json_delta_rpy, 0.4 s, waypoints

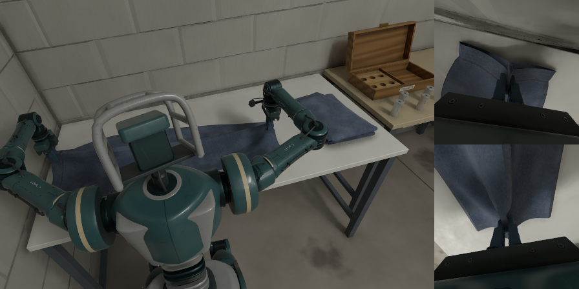R 465 -488 874, 1 1 -100, 100 -6 1, 8. L 548 480 882, 0 -1 -100, 100 0 0, 7. Base. Camera -443 -70 1673, 73 -13 -67, -24 -97 -7

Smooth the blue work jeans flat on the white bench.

{"right": {"position": {"x": 2.3, "y": -1.1, "z": 16.1}, "rotation": {"roll": -0.5, "pitch": 0.1, "yaw": 0.3}, "grip": 0.05}, "left": {"position": {"x": -0.4, "y": 0.1, "z": 16.2}, "rotation": {"roll": 0.9, "pitch": 0.0, "yaw": 0.4}, "grip": 0.05}, "base": {"forward": 0.4, "left": 0.5, "turn_left": 0.0}}
